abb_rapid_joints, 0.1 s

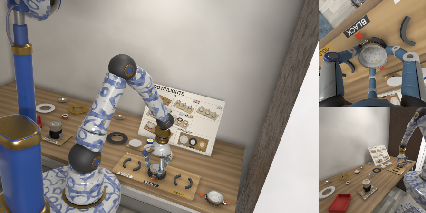R joints -12 23 -23 125 15 34 -73, 422 -53 42, 0 -1 -100, 62 78 -1, 66, tips 0 -42 146, 35 20 146, -36 20 146. Torso joints 488. Base. Camera -436 -691 899, 70 55 -45, 66 -74 13
MoveAbsJ [-11.9,23.3,-22.8,125.0,15.0,34.4,-73.2], vmax, fine, tool0;
g_MoveTo 66.0;
Set_thumb [0.0,-41.5,146.1];
Set_index [35.1,20.3,146.2];
Set_middle [-35.9,19.8,146.0];
Set_torso [488.5];
Set_base [0.0,0.0,0.0];

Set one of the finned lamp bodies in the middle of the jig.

MoveAbsJ [-11.4,24.2,-22.2,125.1,15.6,33.3,-73.7], vmax, fine, tool0;
g_MoveTo 51.0;
Set_thumb [0.0,-25.7,142.1];
Set_index [16.0,9.5,140.4];
Set_middle [-16.5,7.5,140.0];
